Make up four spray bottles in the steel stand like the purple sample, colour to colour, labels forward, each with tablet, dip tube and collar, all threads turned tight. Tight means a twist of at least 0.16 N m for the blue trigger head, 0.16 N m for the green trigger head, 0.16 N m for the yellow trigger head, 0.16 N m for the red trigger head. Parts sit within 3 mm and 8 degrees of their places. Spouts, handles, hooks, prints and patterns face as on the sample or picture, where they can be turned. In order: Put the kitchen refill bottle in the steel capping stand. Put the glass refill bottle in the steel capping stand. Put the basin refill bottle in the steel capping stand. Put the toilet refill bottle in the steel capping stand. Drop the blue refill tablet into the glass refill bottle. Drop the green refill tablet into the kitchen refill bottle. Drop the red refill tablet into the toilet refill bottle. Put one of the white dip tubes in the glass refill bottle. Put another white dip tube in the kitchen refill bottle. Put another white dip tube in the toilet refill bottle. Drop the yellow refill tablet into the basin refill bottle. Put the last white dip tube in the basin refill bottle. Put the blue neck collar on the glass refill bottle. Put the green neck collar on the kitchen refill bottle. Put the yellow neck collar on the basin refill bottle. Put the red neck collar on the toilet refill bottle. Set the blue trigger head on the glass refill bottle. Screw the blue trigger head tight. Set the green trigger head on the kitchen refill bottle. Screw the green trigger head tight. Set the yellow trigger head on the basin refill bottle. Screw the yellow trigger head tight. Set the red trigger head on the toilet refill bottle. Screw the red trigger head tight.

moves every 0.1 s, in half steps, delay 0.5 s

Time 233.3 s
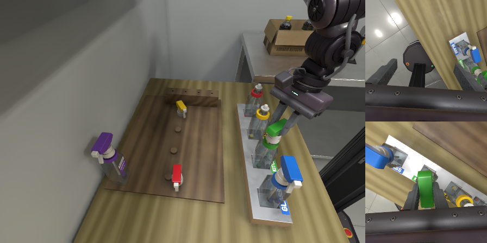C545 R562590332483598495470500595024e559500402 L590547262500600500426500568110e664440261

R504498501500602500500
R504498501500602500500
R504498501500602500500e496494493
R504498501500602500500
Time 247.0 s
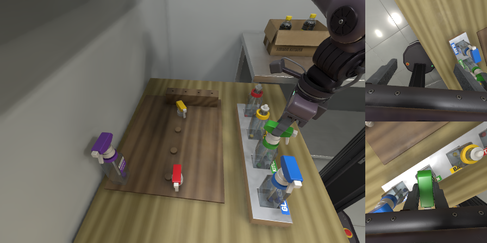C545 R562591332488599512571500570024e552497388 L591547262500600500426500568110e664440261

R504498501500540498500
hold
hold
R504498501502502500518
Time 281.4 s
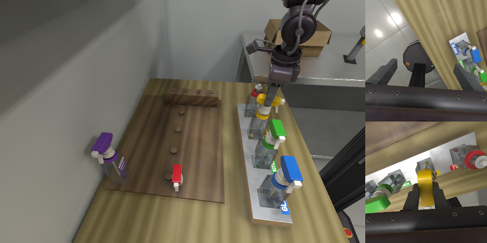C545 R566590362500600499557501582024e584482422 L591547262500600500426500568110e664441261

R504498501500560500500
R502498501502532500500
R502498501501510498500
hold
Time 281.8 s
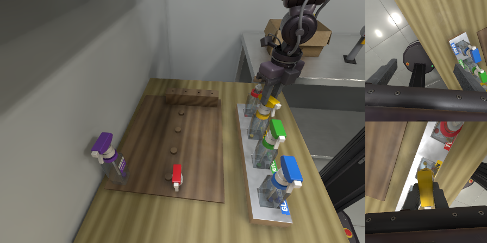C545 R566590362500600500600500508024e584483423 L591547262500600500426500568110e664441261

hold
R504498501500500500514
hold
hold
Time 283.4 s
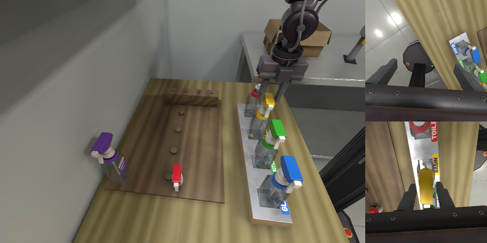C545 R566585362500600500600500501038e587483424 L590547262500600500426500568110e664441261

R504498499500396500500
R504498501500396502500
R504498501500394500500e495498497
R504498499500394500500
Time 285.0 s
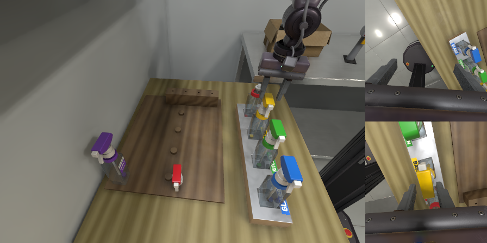C545 R566589362500600500403500523038e583479421 L591547262500600500426500568110e664441261

hold
R502498500500500502462
hold
hold
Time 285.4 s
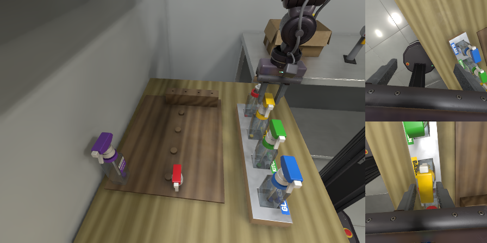C545 R566591362501600500402500520038e582479421 L591547262500600500426500568110e664441261

hold
hold
hold
hold
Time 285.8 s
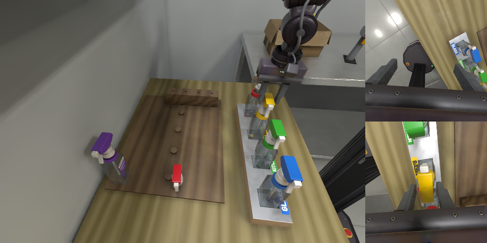C545 R566591362500600500402500520038e582479421 L590547262500600500426500568110e664441261

hold
hold
hold
R502500501500516500500
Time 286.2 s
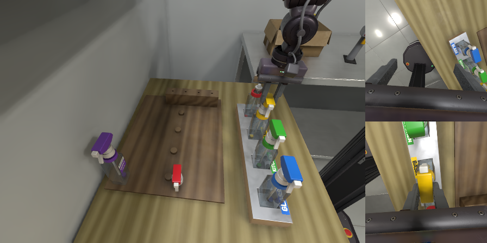C545 R566590362500600500402500520024e582479421 L591547262500600500426500568110e664441261

R502502501500538500500e499510502
R502502500500566500500
R504502499500590500500
R504502501500602500500
R502500501500604500500
R502500501500602500500e501512504
R504500501500602502500
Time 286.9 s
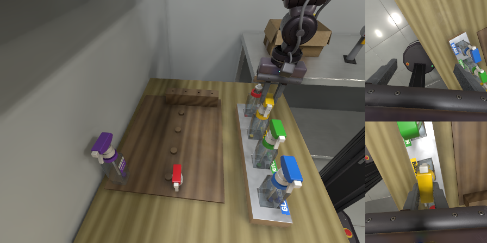C545 R566591362500600500408500539024e582480421 L591547262500600500426500568110e664441261

R504500501500604502500
R502500501500604500500
R502500501500602500500
R502500501502602500500e497514503
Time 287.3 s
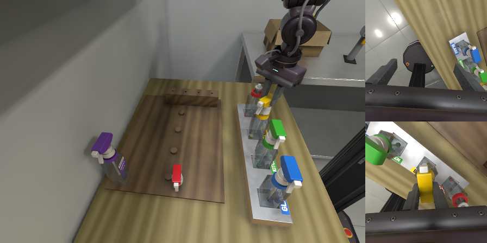C545 R566591362501600500461500592024e583481422 L590547262500600500426500568110e664441261

R502500501502602500500
R504500501502602500500
R504500501502602500500
R504500501502600500500
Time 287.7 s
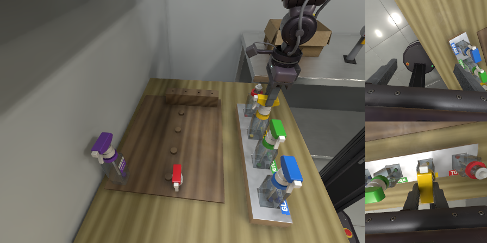C545 R566591362500600499538500592024e584482422 L591547262500600500426500568110e664441261

R504498501500582500500e501510504
R504498501500560500500
R502498501502532500500
hold
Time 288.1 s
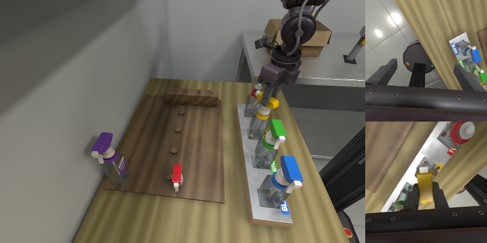C545 R566591362500600500592500538024e584483423 L591547262500600500426500568110e664441261

hold
R504498501500500500514
hold
hold
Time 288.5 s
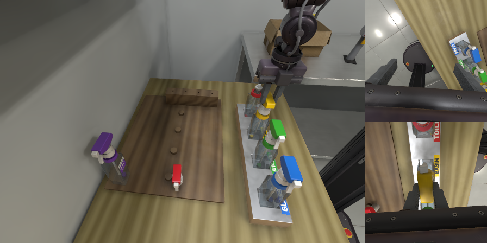C545 R566591362499600499599500483024e584484423 L591547262500600500426500568110e664441261

hold
hold
hold
hold
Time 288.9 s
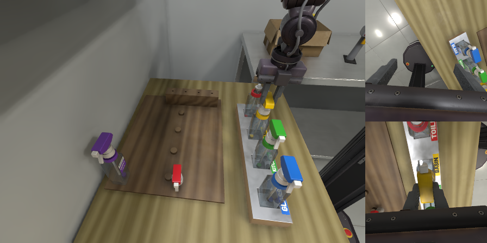C545 R566591362500600499598500482024e584484423 L590547262500600500426500568110e664441261

hold
R502476501500484500500
R502456501500464500500
R504468501500434500500
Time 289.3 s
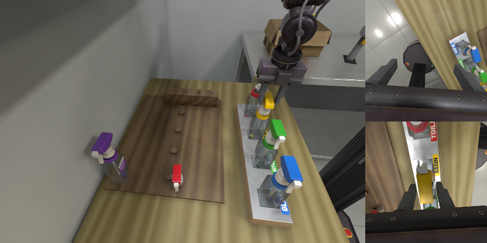C545 R566591362500600500598500482038e584484423 L591547262500600500426500568110e664441261

R504490501502408500500
R504498499500396500500e495502497
R502500500500394500500
R502500501500396500500
R502498501500396500500
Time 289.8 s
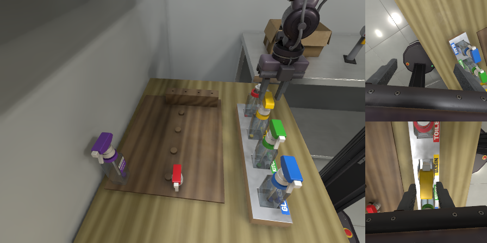C545 R565585362500600499600500502038e587482424 L591547262500600500426500568110e664441261

R504498501499394502500
R504498499498394500500e498500499
R504498499500394500500
R502498500500394500500
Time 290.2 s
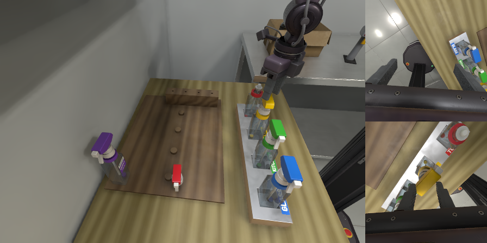C545 R566585362500600500569499573038e586481424 L590547262500600500426500568110e664441261

R502498501500396500500
R502498501500396500500e497498497
R504498499498394500500
R504502499498398500500
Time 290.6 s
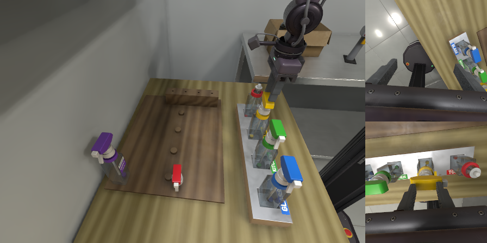C545 R566585362500600500494500600038e586480423 L591546262500600500426500568110e664441261

R504522501500424502500
R504540501500452502500
R502528501500478500500
R502508500500494500500
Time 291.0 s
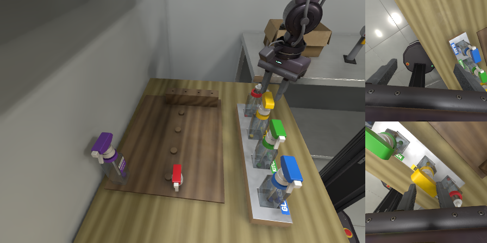C545 R565585362500600500424500564038e586479423 L590547262500600500426500568110e664441261

hold
hold
hold
R502498501
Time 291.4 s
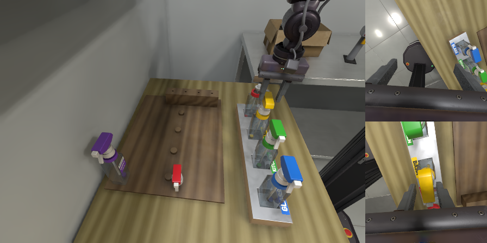C545 R566591362500600500402500519038e582480421 L591547262500600500426500568110e664441261

R502498501500500500462
hold
R502498500
hold
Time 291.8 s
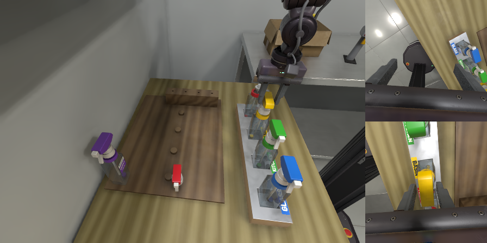C545 R566591362500600500402500518038e582480421 L591547262500600500426500568110e664441261

hold
hold
hold
hold
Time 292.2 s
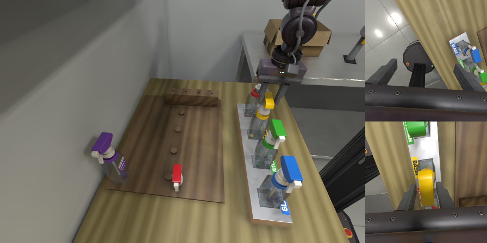C545 R566591362500600500402500518038e582480421 L590547262500600500426500568110e664441261

hold
hold
R502500500500516500500e499510504
R502502500500538500500
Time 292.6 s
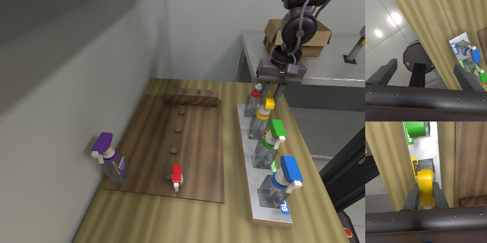C545 R566591362500600500402500518024e582480421 L591547262500600500426500568110e664441261

R504502501500566500500
R504502501500590500500
R504502501500600500500
R502502500500602500500
R502502501500604500500e499512502
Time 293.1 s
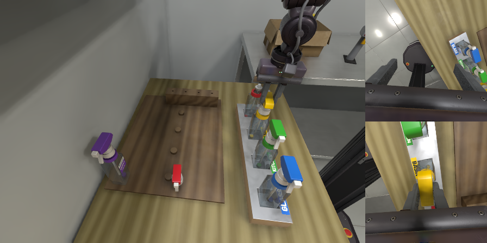C545 R566591362500600500405500531024e582481421 L591547262500600500426500568110e664441261

R502500501500604500500
R504500501500604500500
R504500501500604500500
R502500501502602500500e496512501
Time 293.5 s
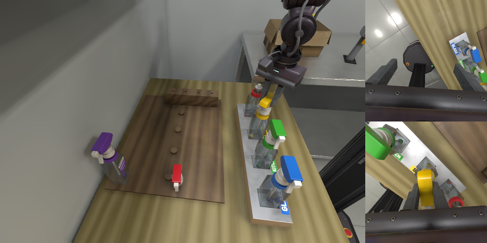C545 R566591362500600500450500587024e583481421 L591547262500600500426500568110e664441261

R502500501502602500500
R504500501502602500500
R504500501500602500500
R504500501500602500500e501512504
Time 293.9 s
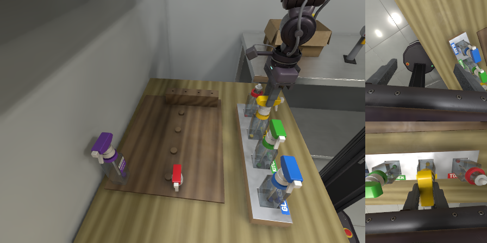C545 R566591362500600499536500593024e583482422 L591547262500600500426500568110e664441261

R502500501502600500500
R504500501502582500500
R504500501500560500500
R504498501500534500500
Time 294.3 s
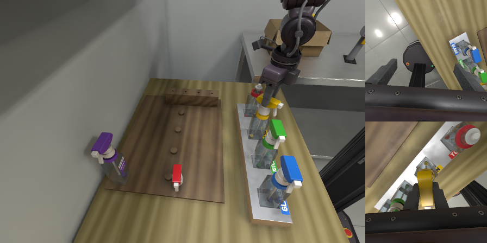C545 R566591362500600500587500549024e584483423 L591547262500600500426500568110e664441261

hold
hold
R502498501500502498518
hold
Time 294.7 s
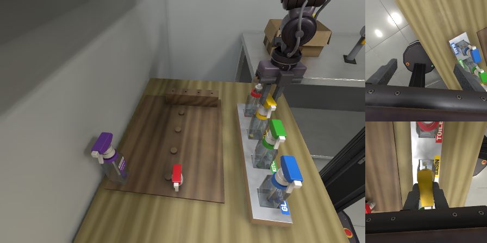C545 R566591362500600500599500489024e584485423 L590547262500600500426500568110e664441261

hold
hold
hold
R504500499
